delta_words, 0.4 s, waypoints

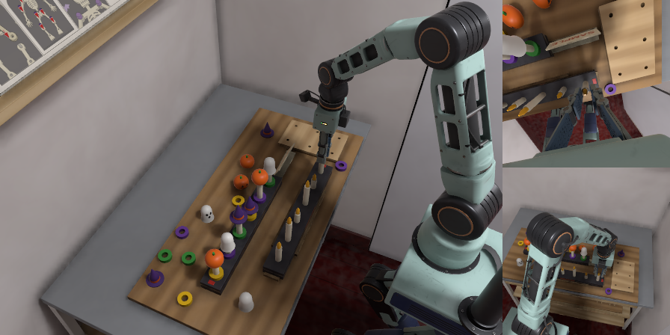R 195 915 906, 0 100 0, 42 0 91, 20. Base. Camera 1035, -1 73 68, 100 1 0

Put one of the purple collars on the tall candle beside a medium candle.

R left 5 up 36 near 2 B500500500
